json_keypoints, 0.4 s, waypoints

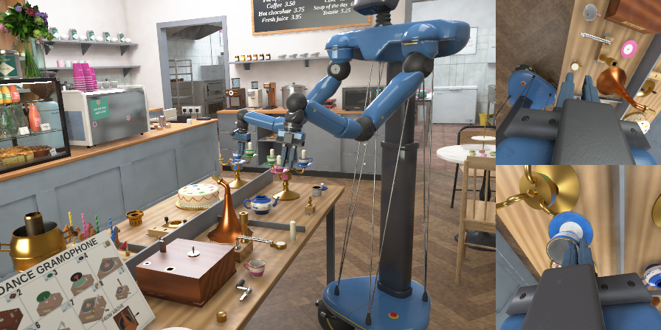R 329 -753 232, 4 -13 -99, -45 88 -13, 7. L 694 109 366, 20 -3 -98, 57 -81 15, 18. Base. Camera 1620 1229 709, -54 -81 -23, -82 57 -5
{"right": {"points": [324.4, -737.7, 351.0, 335.1, -764.7, 233.8, 323.2, -741.1, 230.4]}, "left": {"points": [669.9, 112.7, 483.7, 705.2, 93.4, 369.1, 683.7, 123.9, 363.6]}, "base": [0.0, 0.0, 0.000]}

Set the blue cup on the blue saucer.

{"right": {"points": [324.9, -738.1, 328.1, 337.6, -769.1, 211.5, 321.6, -737.6, 206.8]}, "left": {"points": [670.1, 112.7, 483.6, 705.4, 93.4, 369.0, 683.9, 123.9, 363.4]}, "base": [-0.1, 0.0, 0.000]}
